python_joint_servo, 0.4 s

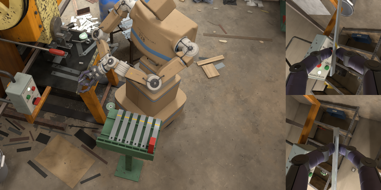R joints 49 18 -81 88 47 -58 -71, 593 -127 89, 93 -1 -36, -12 94 -33, 0, tips 0 -3 145, 0 9 146. L joints 71 -4 -51 75 -41 -58 19, 601 -67 245, 76 -41 -51, 15 87 -48, 5, tips 0 12 145, 0 -10 146. Torso joints 322. Base. Camera 1111 885 1655, -42 -37 -83, -71 70 5
right.servo_j([0.849, 0.319, -1.419, 1.539, 0.813, -1.014, -1.233])
right.gripper.move(0.000)
right.move_thumb(0.000, -0.003, 0.145)
right.move_index(0.000, 0.009, 0.146)
left.servo_j([1.246, -0.071, -0.898, 1.312, -0.707, -1.021, 0.337])
left.gripper.move(0.005)
left.move_thumb(0.000, 0.012, 0.145)
left.move_index(0.000, -0.010, 0.146)
torso.move(0.322)
base.move(0.000, 0.000, 0.000)

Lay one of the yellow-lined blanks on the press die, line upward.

right.servo_j([0.793, 0.339, -1.429, 1.505, 0.876, -0.927, -1.159])
right.move_thumb(0.000, 0.024, 0.127)
right.move_index(0.000, -0.030, 0.117)
left.servo_j([1.206, -0.051, -0.773, 1.444, -0.981, -1.052, 0.364])
left.gripper.move(0.048)
left.move_thumb(0.000, 0.033, 0.146)
left.move_index(0.000, -0.031, 0.147)
